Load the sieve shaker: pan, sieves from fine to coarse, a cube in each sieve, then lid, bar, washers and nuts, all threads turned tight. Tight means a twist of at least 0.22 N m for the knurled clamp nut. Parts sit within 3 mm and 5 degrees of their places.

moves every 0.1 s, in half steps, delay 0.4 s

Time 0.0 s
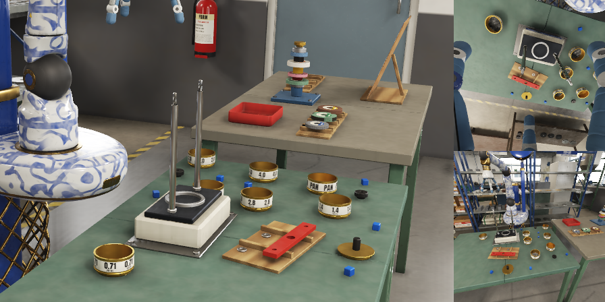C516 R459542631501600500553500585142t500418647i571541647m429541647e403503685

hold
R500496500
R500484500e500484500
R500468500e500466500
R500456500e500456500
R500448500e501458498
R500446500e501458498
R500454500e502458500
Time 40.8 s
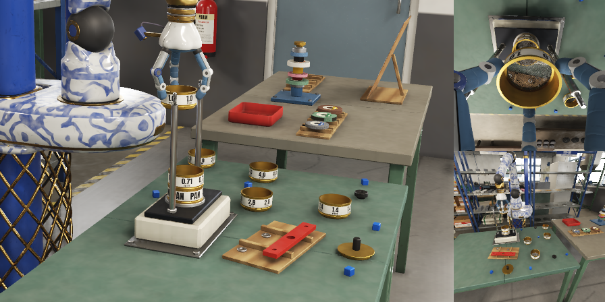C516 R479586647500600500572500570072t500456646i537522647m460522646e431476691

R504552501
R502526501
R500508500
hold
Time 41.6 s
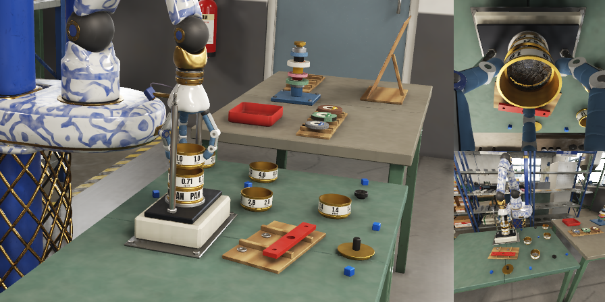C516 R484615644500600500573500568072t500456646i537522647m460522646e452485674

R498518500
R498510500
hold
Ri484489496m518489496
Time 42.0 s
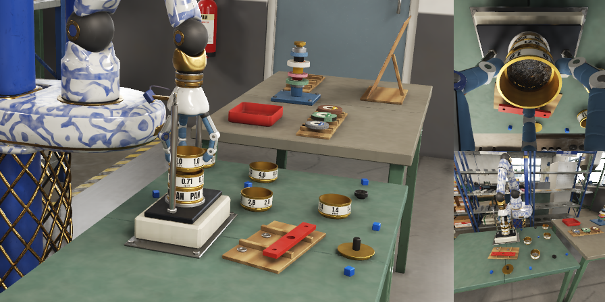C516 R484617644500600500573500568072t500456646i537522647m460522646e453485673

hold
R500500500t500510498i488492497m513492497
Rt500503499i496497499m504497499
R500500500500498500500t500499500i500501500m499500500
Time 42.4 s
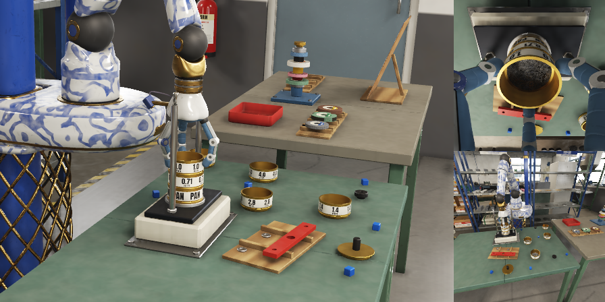C516 R484620644500600500573500568072t500456646i537522647m460522646e454487671

Rt500499500i501501500
R500500500500500500500t500499500i501501500m498501500
Rt500498500i502501500m498501500
Rt500494500i505503500m495503500
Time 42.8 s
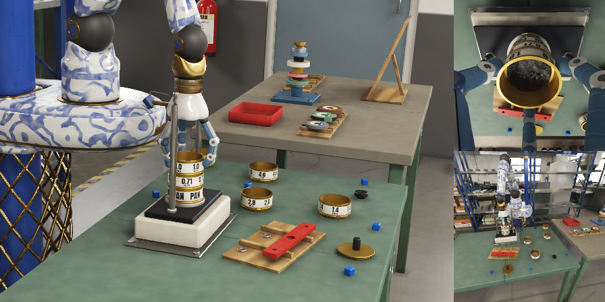C516 R484620644500600500573500568073t500456646i538522647m460523646e455487671

Rt500493500i506504500m495503500
Ri505503500m497502500
hold
R500496500t500504500i497498500m503499500
R500472500t500510500i492495500m508496500
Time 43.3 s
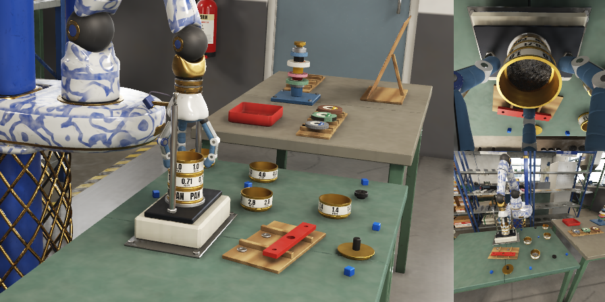C516 R484620644500600500573500568080t500452646i541524647m457524646e455487671

R500444500t500512500i490494500m511494500
R500414508500496500500t500512500i490494500m510494500
R500398516500492500500t500512500i490494500m510494500
R503392526500486500500t500512500i489494500m510494500
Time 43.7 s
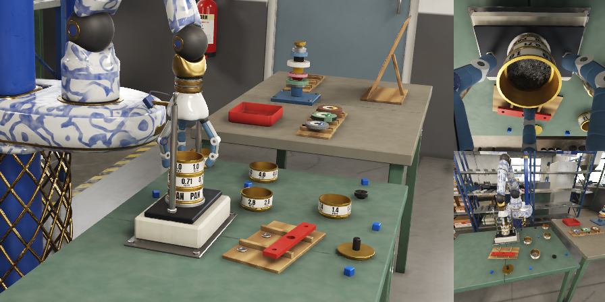C516 R484619644500600500573500568086t500449646i544526647m455526646e454487672

R505392534500482500500t500512500i489494500m510494500
R511394543502478501500t500507500i490494500m510494500
R515398550502476501500t500505500i495497500m504497500
R526408560502472501500t500503500i496498500m504497500
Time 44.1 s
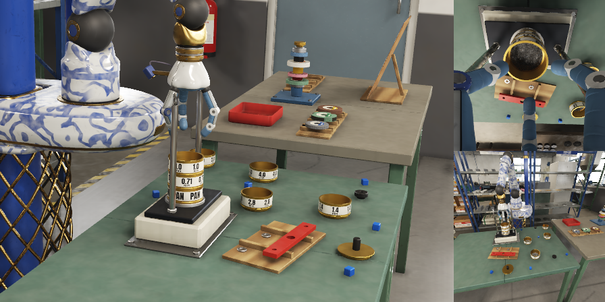C516 R484603645500600499571500570061t500463647i533519647m466520647e443480681

R538422569500470500500t500504499i496497498m504498498
R557454576500470500500t500501500i499499500m502499500
R568490580502470501500t500503499i495497498m504498498
R569526577502470501500t500507498i491495497m508495497
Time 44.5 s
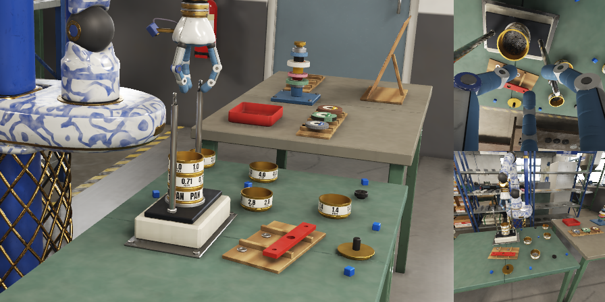C516 R486579655500600499558500582035t500475646i522513647m477513647e429475694

R560554573502472500500t500499501i501501501m500500501
R536578567502470500500t500497501
R512590561502468500500
R499596560501472498500
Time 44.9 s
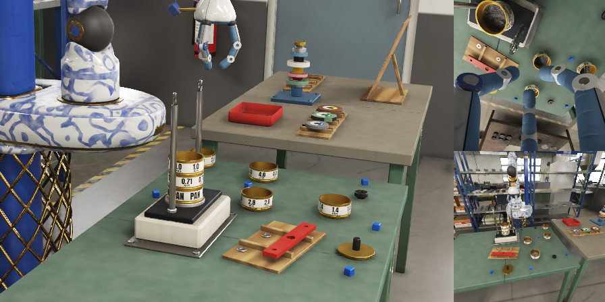C516 R498571671500600499539501592027t500478646i518510646m481511645e427475698

R499596562501476498500m499501500
R510594563501478498500
R523592564502480500500
R531590564502484500500
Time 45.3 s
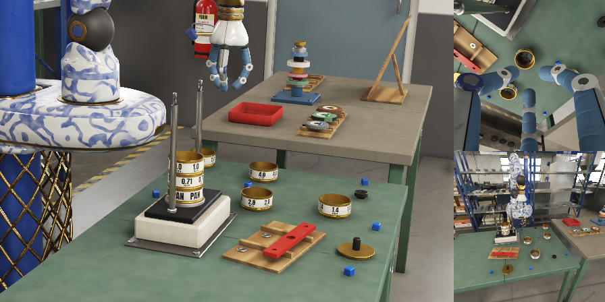C516 R504588685499600499518501598029t500477646i519511647m480511647e438477694

R534586561500486498500
R536586561500488498500e592552530
R540590560501488498500e590560539
R541592556501490498500e587566540
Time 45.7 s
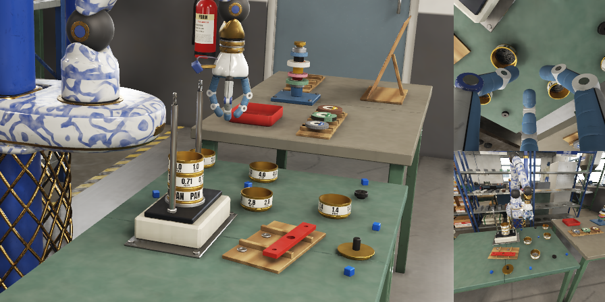C516 R507608699499600500503500600031t500477646i520512647m480512647e453481693

R538590552500492498500e578570540
R534592545500492498500e570574540
R528590536500494498500
R518572522500496498500
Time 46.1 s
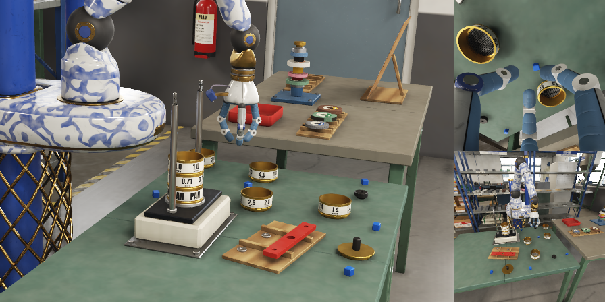C516 R513624710500600500494500600031t500477646i520512647m480512647e473492698

R509552510
R503526503
hold
hold
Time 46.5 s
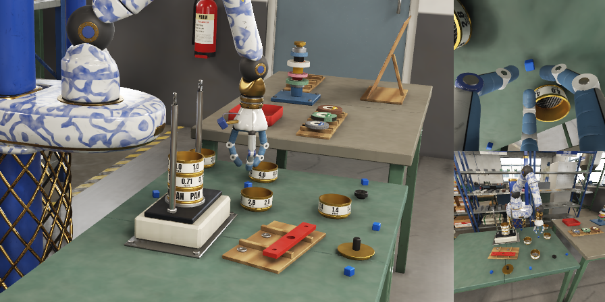C516 R521646721500600500488500599031t500477646i520512647m480512647e488508706

hold
R501508498500488500500t500504500i495497500m504498500
R501516498500476500500
R500518498502472500500t500504500i495497499m504498500
R500516500502474500500t500504500i495497499m504497500
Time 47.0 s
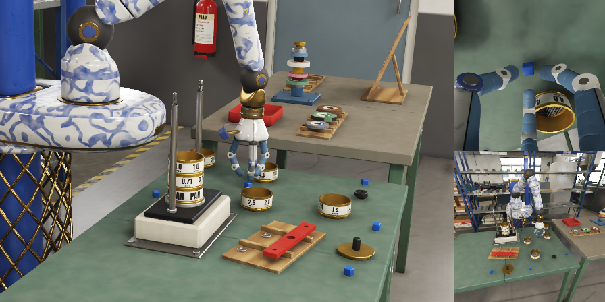C516 R521651722500600500488500599031t500477646i520512647m480512647e492513709

R500510500500482500500t500504500i495497500m504497500
R500504500t500504500m504497500
Rt500504500i496497500m505498500
Rt500504500i498498500m505498500
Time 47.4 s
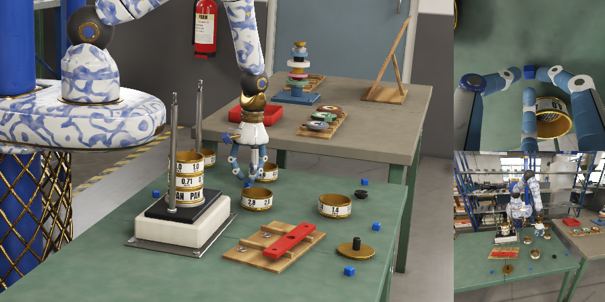C516 R522653721500600500477500597023t500480646i516509647m483510647e494516708

Rt500505500i500500499m505497500
Rt500505500m505497500
Rt500505500m500499500
Rt500505500
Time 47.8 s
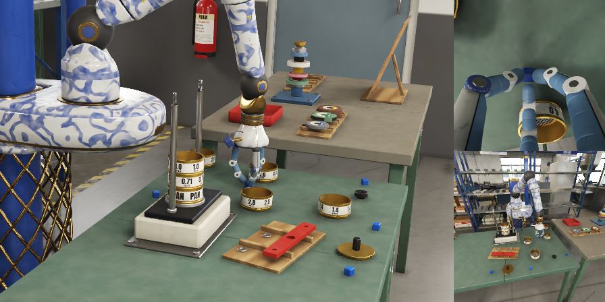C516 R522655721500600500467500594013t500485646i511507647m487507647e494517707

Rt500503498i497498499m505497497
Rt500503497i493496497m508495496
R498500500
R500490498m508496496
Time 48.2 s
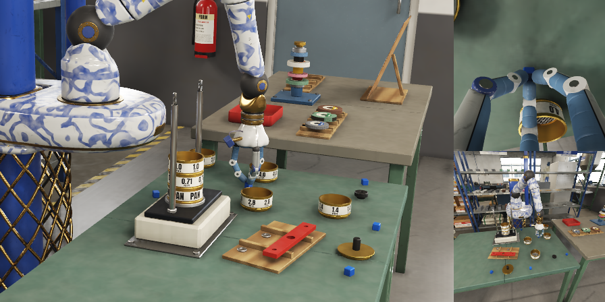C516 R522654721500600500467500594006t500490647i511506646m491505648e494517707

R501476496500502500500t500503498i494497497m506497497
R500456477500506500500t500503499i495498498
R499440457500512500500m505498497
R497438433500516502500
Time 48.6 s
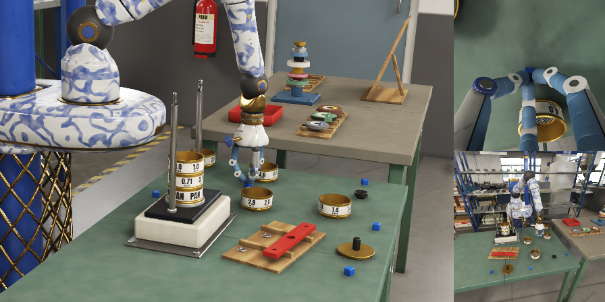C516 R522654721500600500467500594005t500491646i512506647m491504647e494516707

R498442418500520502500i494497497m506497497
R499446407500522500500t500504498m507497497
R497450406500522500500i493497496m507496496
R497450406500522500500i494497497m506497497
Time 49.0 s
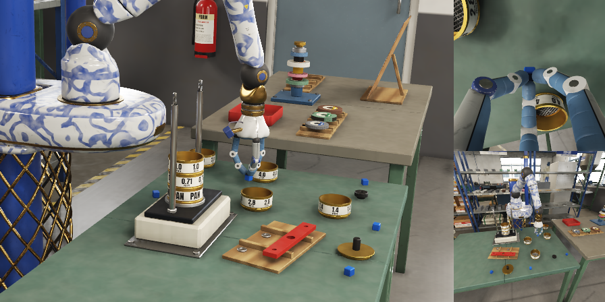C516 R522646717501600500471500596005t500490646i512506647m492504647e490510702

R497448406500520502500t500503498i495498497m505498497
R497446406500520500500
R493448407498522500500m506497497
R489448408498522500500t500503499i495498498m505498497
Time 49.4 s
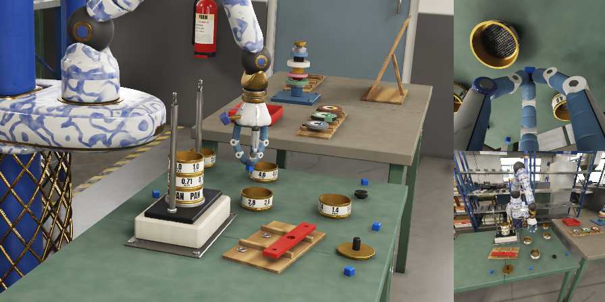C516 R521634698501600500486500599005t500490646i512506647m492504647e482501689

R484448407500522500500m506497497e457476478
R474454408500524500500i494497498e458478480
R465458410500528502500i495498498
R452466417499532502500
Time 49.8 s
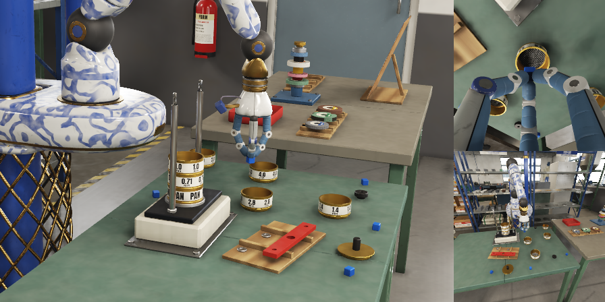C516 R520623678501600500502500600005t500490646i512506646m492504647e472495678

R444472426498534500500
R438480444500534500500
R435486457500536500500
R435488473498536500500
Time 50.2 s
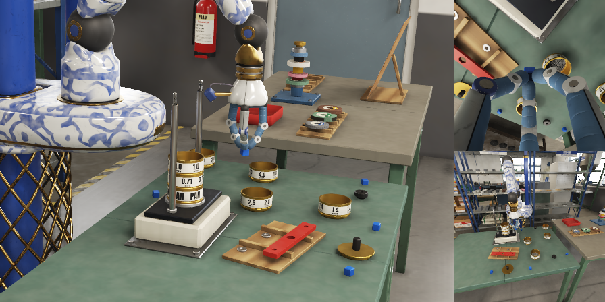C516 R516614661501600500517500599005t500490646i512506647m492504647e463490673

R434490484499536502500
R434492494500536502500
R438498499500536500500
R447508503500530500500
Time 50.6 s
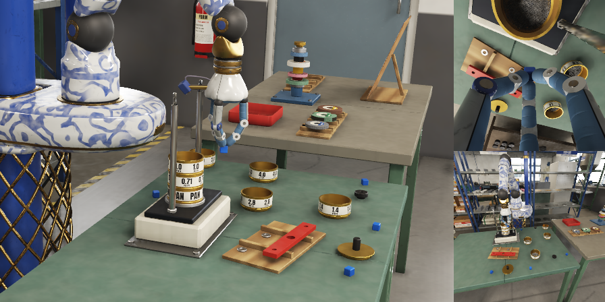C516 R503609645501600500544499590005t500490646i512506647m492504647e454486672

R462516504500522502500
R480512503
hold
hold
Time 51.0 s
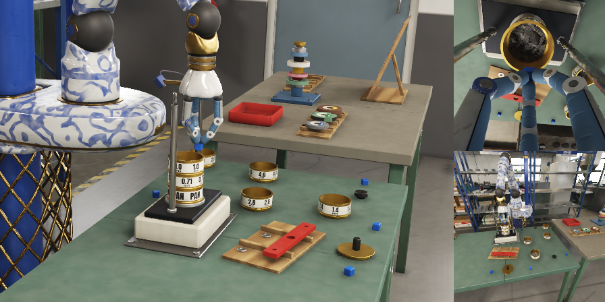C516 R491607643501600500563500577005t500490646i512506647m492504647e447482675

hold
R501516498
R503532497
R504538499
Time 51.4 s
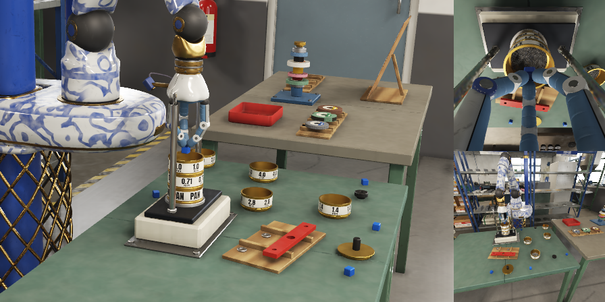C516 R484609644500600500573500568005t500490646i512506647m492504647e446482675

R502536500
R500528502
R500520500
R500510500
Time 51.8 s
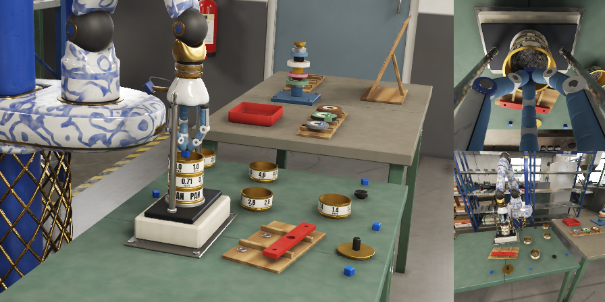C516 R484612644500600500573500568005t500490646i512506647m492504647e448484673

hold
Ri494497497
Rt500504498m506497497
hold
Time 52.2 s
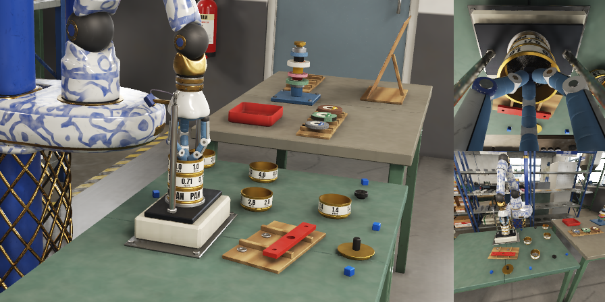C516 R484619643500600500573500568005t500490646i512506647m492504647e452486669

Rt500502498i495498497m504498497
Rt500498500i499500499m499501499
Rt500495500i501501500m495503500
R500496500i502501500m495504500
R500484500t500496501
R500470500m497502501
R500464500m499501501
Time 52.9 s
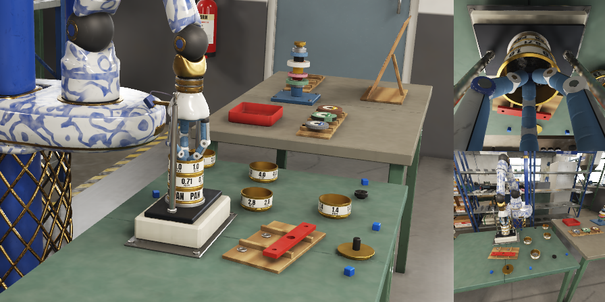C516 R484619644500600500573500568006t500489646i511506646m492504646e452487669

R500468500500502500500
R500480500t500501500
hold
hold
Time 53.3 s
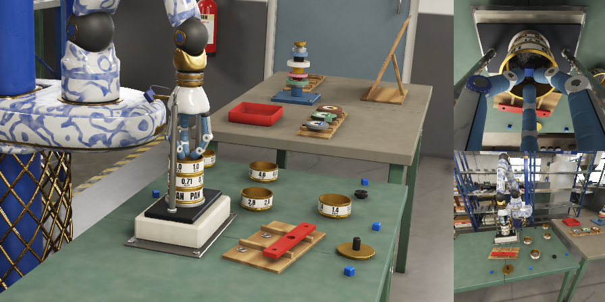C516 R484615643500600500573500569014t500484647i513507647m487508646e450485671

hold
R500476500t500495500i504503500m496502500
R500448498t500489500i509506500m491505500
R501420496500502500500t500484500i513508500m487507500
R504402493500506500500t500483500i515509500m484509500
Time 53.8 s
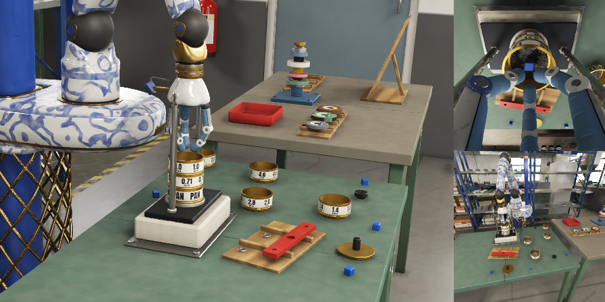C516 R484612644500600500573500568014t500485647i513507647m487508647e448483674

R512390491500508500500t500483500i516509500m484509500
R523394492500510500500t500483499i516509500m483509499
R542418493500510502500t500482500i517509500m484509500
R562450499502508501500t500486500i514508500m487508500
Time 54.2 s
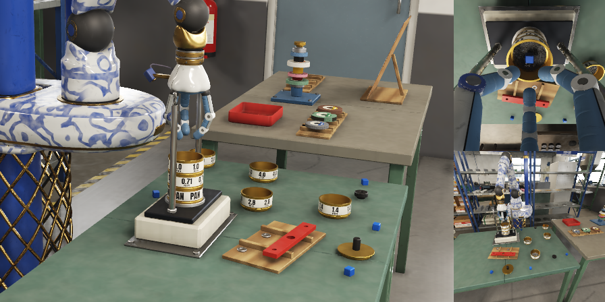C516 R484605643500600500574500568027t500478647i518511646m482511647e442480679

R581496510
R592532520500498500500
R593554526500494500500i501501500
R589564527500494498500
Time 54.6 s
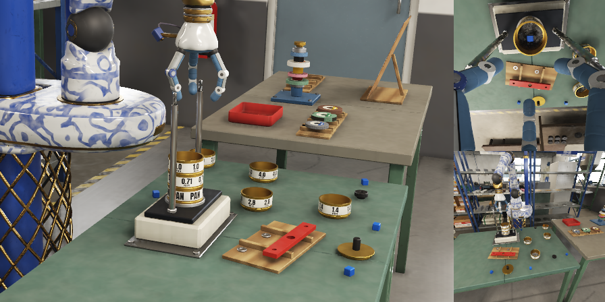C516 R489581642500600499578500562076t500453647i539523647m460523647e435477687

R584570530500494498500
R583572534
R580570537500496498500
R579570542500496498500
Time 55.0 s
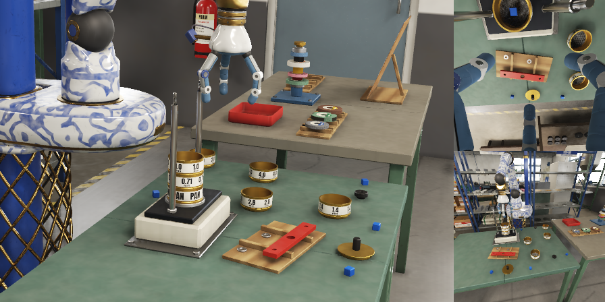C516 R507585646499600500578501563094t500445647i548528647m453528647e447481680

R577570544
R578570546
R578568546
R578566548
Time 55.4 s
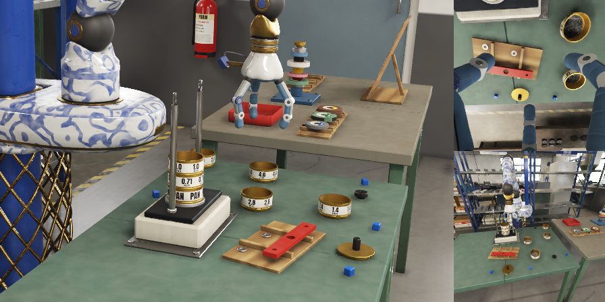C516 R525599653499600500576501565094t500445647i548528647m452528647e463490675

R580564548500498498500
R582564547
R582564545500498498500
R579568542
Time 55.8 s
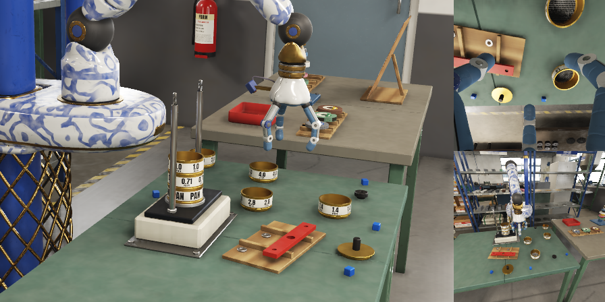C516 R541614662499600500575501566094t500445647i548528647m452528647e479502676

R575572536499496496500
R566572531
R545564522
R523550511
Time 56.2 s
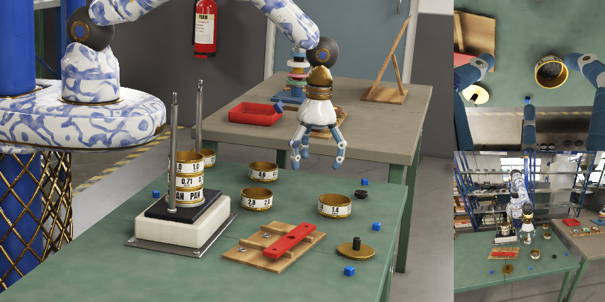C516 R556625671499600500575501567094t500445647i548528647m452528647e493518680

R509530504
hold
hold
hold
